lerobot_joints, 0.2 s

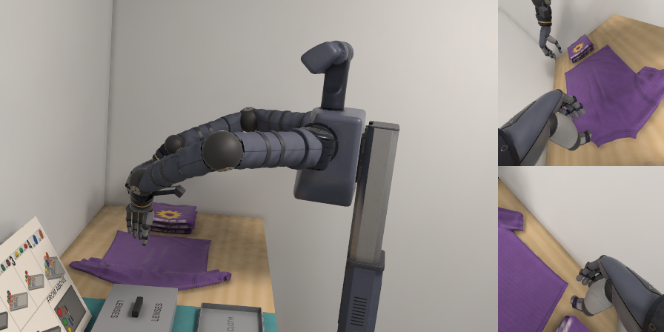R joints 88 23 -108 70 64 -41 40, 704 -95 967, 8 -9 -99, 92 39 4, 29, tips 15 25 124, 21 69 125, 4 69 125, -12 69 122, -28 72 109. L joints 99 61 -124 94 -53 37 123, 521 276 954, 0 0 -100, -41 91 0, 31, tips 15 -24 125, 21 -69 125, 4 -70 125, -12 -70 122, -28 -73 109. Torso joints 773. Base. Camera -99 1748 1536, 21 -95 -21, -97 -24 9
{"right_j1.pos": 87.8, "right_j2.pos": 22.5, "right_j3.pos": -108.0, "right_j4.pos": 69.8, "right_j5.pos": 63.6, "right_j6.pos": -41.0, "right_j7.pos": 39.7, "right_grip.pos": 31, "right_thumb_x.pos": 14.9, "right_thumb_y.pos": 24.6, "right_thumb_z.pos": 124.5, "right_index_x.pos": 21.1, "right_index_y.pos": 69.2, "right_index_z.pos": 125.5, "right_middle_x.pos": 4.1, "right_middle_y.pos": 68.5, "right_middle_z.pos": 125.4, "right_ring_x.pos": -12.1, "right_ring_y.pos": 69.5, "right_ring_z.pos": 121.8, "right_little_x.pos": -27.6, "right_little_y.pos": 71.6, "right_little_z.pos": 109.4, "left_j1.pos": 98.5, "left_j2.pos": 60.8, "left_j3.pos": -124.0, "left_j4.pos": 94.3, "left_j5.pos": -52.9, "left_j6.pos": 36.5, "left_j7.pos": 122.6, "left_grip.pos": 32, "left_thumb_x.pos": 15.2, "left_thumb_y.pos": -23.6, "left_thumb_z.pos": 124.6, "left_index_x.pos": 21.4, "left_index_y.pos": -69.5, "left_index_z.pos": 125.5, "left_middle_x.pos": 4.1, "left_middle_y.pos": -70.1, "left_middle_z.pos": 125.2, "left_ring_x.pos": -12.4, "left_ring_y.pos": -70.5, "left_ring_z.pos": 121.7, "left_little_x.pos": -27.7, "left_little_y.pos": -72.8, "left_little_z.pos": 108.8, "t1.pos": 773.0, "forward.pos": 0.0, "left.pos": 0.0, "turn_left.pos": 0.0}

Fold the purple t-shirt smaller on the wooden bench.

{"right_j1.pos": 88.5, "right_j2.pos": 20.0, "right_j3.pos": -108.5, "right_j4.pos": 66.2, "right_j5.pos": 63.2, "right_j6.pos": -42.2, "right_j7.pos": 41.3, "right_grip.pos": 31, "right_thumb_x.pos": 14.8, "right_thumb_y.pos": 24.3, "right_thumb_z.pos": 124.5, "right_index_x.pos": 21.0, "right_index_y.pos": 68.9, "right_index_z.pos": 124.7, "right_middle_x.pos": 4.1, "right_middle_y.pos": 68.4, "right_middle_z.pos": 125.4, "right_ring_x.pos": -12.1, "right_ring_y.pos": 69.4, "right_ring_z.pos": 121.8, "right_little_x.pos": -27.5, "right_little_y.pos": 71.4, "right_little_z.pos": 109.4, "left_j1.pos": 99.4, "left_j2.pos": 60.7, "left_j3.pos": -124.3, "left_j4.pos": 94.5, "left_j5.pos": -53.1, "left_j6.pos": 36.6, "left_j7.pos": 123.7, "left_grip.pos": 33, "left_thumb_x.pos": 15.3, "left_thumb_y.pos": -23.4, "left_thumb_z.pos": 124.7, "left_index_x.pos": 21.0, "left_index_y.pos": -70.2, "left_index_z.pos": 126.0, "left_middle_x.pos": 4.0, "left_middle_y.pos": -69.7, "left_middle_z.pos": 125.0, "left_ring_x.pos": -12.0, "left_ring_y.pos": -69.9, "left_ring_z.pos": 121.5, "left_little_x.pos": -27.6, "left_little_y.pos": -72.9, "left_little_z.pos": 108.8, "t1.pos": 772.9, "forward.pos": 0.0, "left.pos": 0.0, "turn_left.pos": 0.0}
